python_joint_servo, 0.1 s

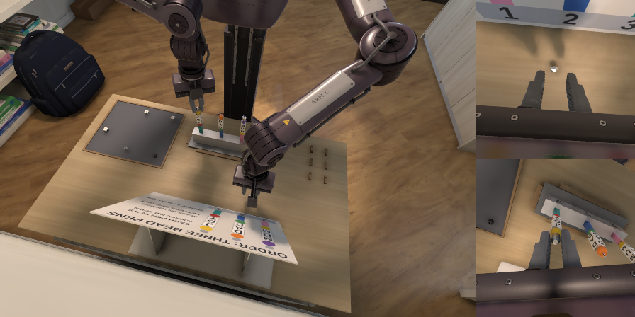R joints 98 25 -109 123 -72 -3 158, 337 -63 248, 0 0 -100, -47 88 0, 13. L joints 78 27 -108 75 -65 -5 -42, 517 157 113, 0 0 -100, 0 -100 0, 28. Torso joints 737. Base. Camera 799 142 786, -50 -7 -86, -22 97 5
right.servo_j([1.715, 0.441, -1.911, 2.150, -1.264, -0.047, 2.759])
right.gripper.move(0.013)
left.servo_j([1.357, 0.475, -1.877, 1.306, -1.133, -0.087, -0.730])
left.gripper.move(0.028)
torso.move(0.737)
base.move(0.000, 0.000, 0.000)

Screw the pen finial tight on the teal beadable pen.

right.servo_j([1.716, 0.441, -1.910, 2.151, -1.266, -0.048, 2.760])
right.gripper.move(0.026)
